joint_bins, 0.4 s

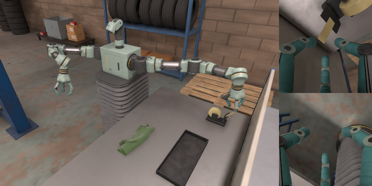R joints 100 53 -96 132 -131 102 48, 432 -221 139, 27 0 -96, -96 0 -27, 70, tips 0 -43 147, 38 22 147, -37 21 147. L joints 82 116 -75 44 -144 116 147, -76 857 162, -18 11 -98, -19 -98 -7, 40, tips 0 28 146, 24 -14 147, -24 -14 147. Torso joints 309. Base. Camera 1004 918 854, -67 -50 -54, -59 81 -1

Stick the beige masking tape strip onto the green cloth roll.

128 128 128 128 128 128 128 126 128 128 128 128 128 128 128 128 128 150 129 130 112 132 119 145 72 128 128 128 128 128 128 128 128 128 128 128 128 128
